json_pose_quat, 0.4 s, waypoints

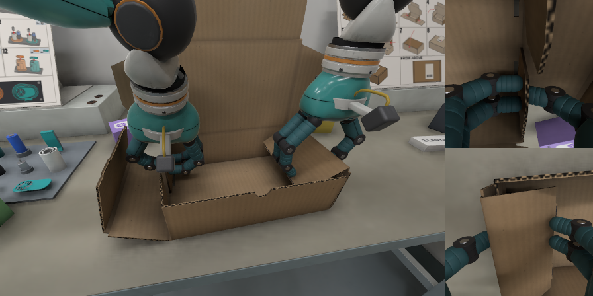R 447 -146 55, 1 4 -100, -19 98 4, 57, tips 0 -34 137, 12 40 142, -12 40 143. L 459 92 39, 30 14 -94, -18 98 9, 0, tips 0 12 129, 12 -4 130, -12 -3 129. Base. Head 0 33. Camera 197 0 252, 84 0 -55, 0 -100 0
{"right": {"position": [0.447, -0.146, 0.055], "rotation": [0.006, -0.095, 0.995, 0.022], "gripper": 0.057, "thumb": [0.000, -0.034, 0.137], "index": [0.012, 0.040, 0.142], "middle": [-0.012, 0.040, 0.143]}, "left": {"position": [0.459, 0.092, 0.039], "rotation": [0.158, -0.083, 0.982, 0.060], "gripper": 0.000, "thumb": [0.000, 0.012, 0.129], "index": [0.012, -0.004, 0.130], "middle": [-0.012, -0.003, 0.129]}, "base": [0.000, 0.000, 0.000], "head": [0.000, 0.579]}

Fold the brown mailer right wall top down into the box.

{"right": {"position": [0.447, -0.142, 0.049], "rotation": [0.022, -0.094, 0.994, 0.040], "gripper": 0.053, "index": [0.012, 0.036, 0.141], "middle": [-0.012, 0.036, 0.142]}, "left": {"position": [0.458, 0.093, 0.031], "rotation": [0.156, -0.083, 0.982, 0.064], "thumb": [0.000, -0.006, 0.118], "index": [0.012, 0.010, 0.121], "middle": [-0.012, 0.010, 0.121]}}
